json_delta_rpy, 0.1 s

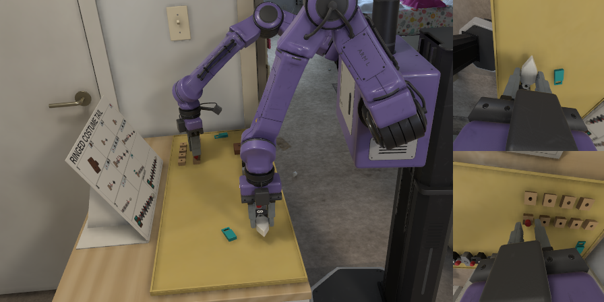R 585 -137 842, 0 0 -100, 40 -91 0, 27. L 361 242 842, 0 -1 -100, 99 12 0, 35. Base. Camera 328 1081 1500, 11 -87 -48, -99 -8 -8

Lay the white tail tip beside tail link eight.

{"left": {"grip": 0.23}}
